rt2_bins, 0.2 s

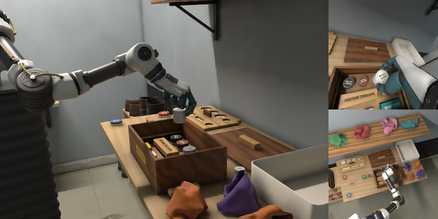R 492 -553 180, 14 16 -98, 73 -69 -1, 37, tips 15 20 124, 24 71 125, 6 72 125, -10 42 56, -22 41 51. Base. Camera -71 -1401 476, 49 83 -27, 85 -52 -6

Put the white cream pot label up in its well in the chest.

0 128 102 115 129 128 99 196 128 128 128 128 128 128 128 128 128 128 128 128 128 128 128 128 128 128
